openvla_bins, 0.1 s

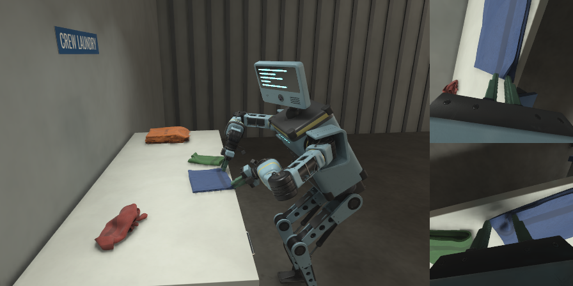R 52 152 1764, -31 93 20, 8 24 -97, 46. L 103 218 1527, -80 48 35, 59 73 34, 14. Base. Camera 1489, -2 -96 -29

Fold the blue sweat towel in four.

128 125 127 128 128 128 106 132 129 121 127 129 121 33 128 128 128
